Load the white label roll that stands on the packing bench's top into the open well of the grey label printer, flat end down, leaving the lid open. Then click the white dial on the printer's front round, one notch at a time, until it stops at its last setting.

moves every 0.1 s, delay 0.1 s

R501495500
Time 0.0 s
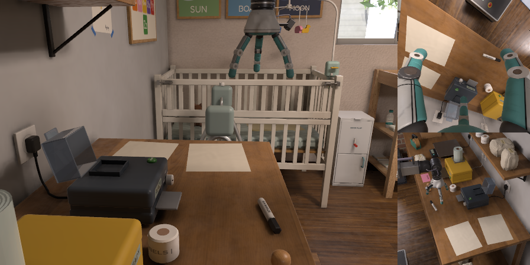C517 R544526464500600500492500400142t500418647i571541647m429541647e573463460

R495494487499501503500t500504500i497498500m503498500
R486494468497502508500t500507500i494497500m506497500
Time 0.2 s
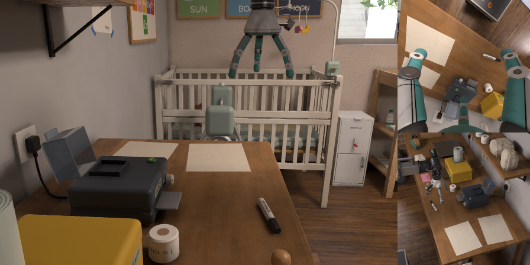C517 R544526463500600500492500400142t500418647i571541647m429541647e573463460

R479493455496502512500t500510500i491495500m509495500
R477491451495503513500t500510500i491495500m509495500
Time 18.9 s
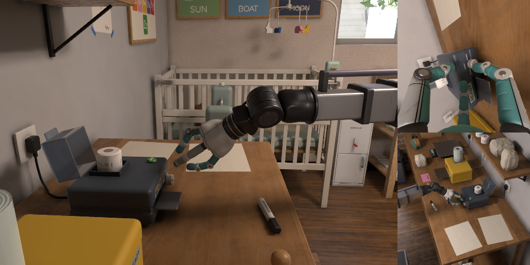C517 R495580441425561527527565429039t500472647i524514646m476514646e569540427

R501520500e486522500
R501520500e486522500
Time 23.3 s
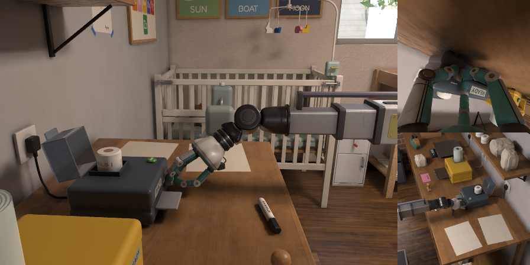C517 R489593441424559475526493404014t500481645i503502638m482512646e564555453

R501494502484494493500i497497498m519481486
R501494502485493492500
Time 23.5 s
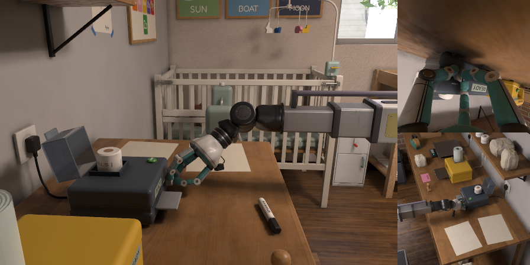C517 R489593442427559465529480406013t500481645i503502639m482512646e562555458

R501494503485492491500
R501494503486491490500
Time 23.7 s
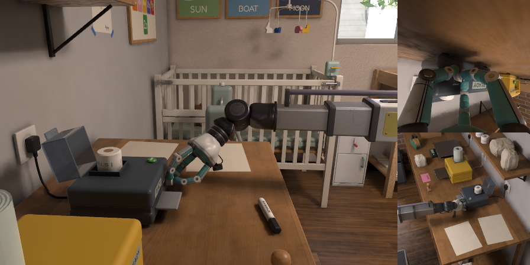C517 R489593442433559455532468411013t500481645i503501638m482512646e559555464

R501493502490492492500
Ri498499500m518479486
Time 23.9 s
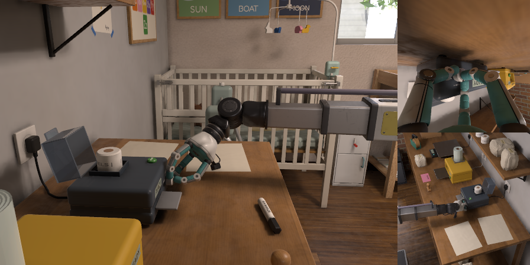C517 R489593442440558446535458416012t500481645i502501638m482513646e555555469

hold
R502494500
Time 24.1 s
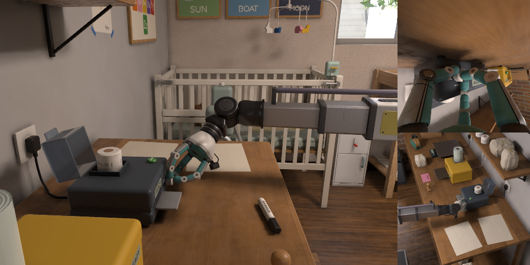C517 R489593442442558443536456418012t500481645i502501638m482513646e552555472

Rt500509496i499500500m511490494
Rt500501500i500500499m501500500
Rt500499500i501500500m499500500
Ri502501500
Rt500499499m500499499
Rt500499499i502501500m500500499
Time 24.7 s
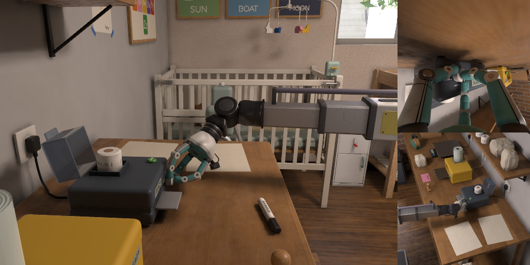C517 R489593442442558443536456418016t500479645i503501638m480514646e552555472

Rt500495500i505503501m497501499
Rt500493501i513508505m495501500
Rt500495501i515509506m495500500
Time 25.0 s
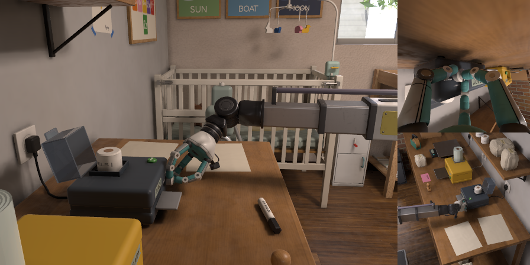C517 R489593442442558443536456418019t500478645i505502638m480515646e552555472

Rt500498501i514508506m497499501
Ri509506504m500499501
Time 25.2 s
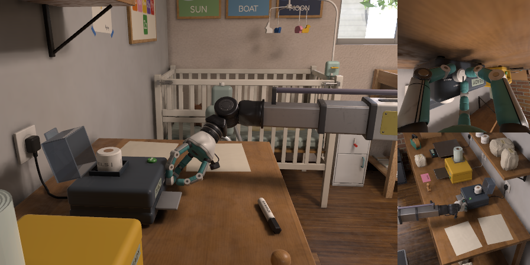C517 R489593442442558443536456418030t500473646i513507642m476515646e552555472

Ri506504503
hold
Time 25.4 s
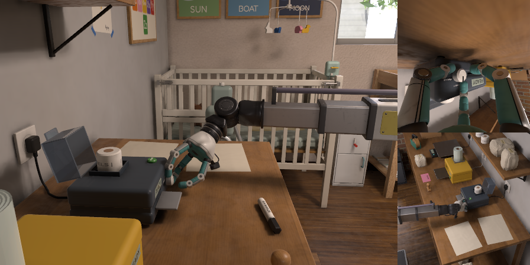C517 R489593442442558443536456418036t500473646i520511645m475514647e552555472

hold
hold
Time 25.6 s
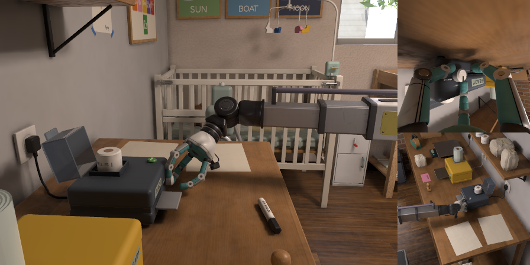C517 R489593442442558443536456418038t500473646i523513647m476514647e552555472

hold
R502493499504504504500
R502493498509508508500
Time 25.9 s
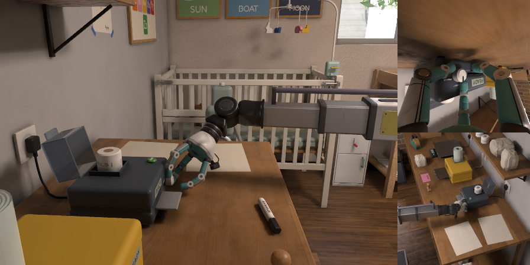C517 R489593442442558444536456418038t500473646i523513647m476514647e552555472

R503493497513509509500
R502494497514509509500
